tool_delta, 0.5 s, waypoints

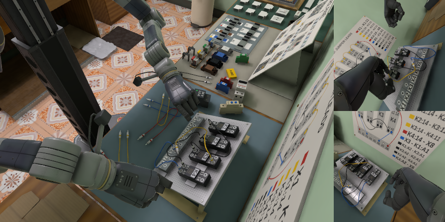R -58 536 188, 19 95 26, 93 -9 -36, 10, tips 17 29 107, 18 64 108, 7 44 74, -10 40 66, -21 39 59. L 43 605 416, 44 81 -38, -18 50 85, 7, tips 18 -31 106, 18 -63 107, 6 -44 74, -10 -40 66, -21 -39 59. Base. Camera 734, -4 80 59, 100 5 0

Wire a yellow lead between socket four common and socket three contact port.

R469465484509506502501t500500500i500500500m500500499r500500500l500500500 L510508511500501502501t500500500i500500500m500500500r500500500l500500501 B500500500
